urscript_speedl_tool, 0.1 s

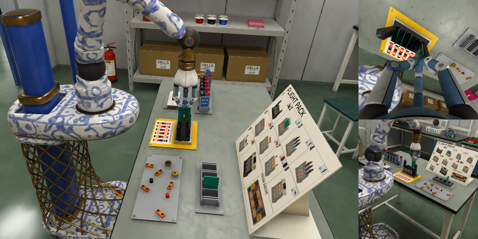R 40 501 911, 0 100 1, -8 1 -100, 0, tips 0 -8 147, 5 5 145, -5 5 146. Base. Camera 658, 2 53 85, 100 -4 0

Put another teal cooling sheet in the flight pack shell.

speedl(in_tool([-0.004, 0.006, 0.011, 0.00, 0.00, 0.00]), a=5)
rq_move(240)
set_thumb([0.000, 0.000, 0.000])
set_index([0.000, 0.000, 0.000])
set_middle([0.000, 0.000, 0.000])
set_base([0.000, 0.000, 0.00])
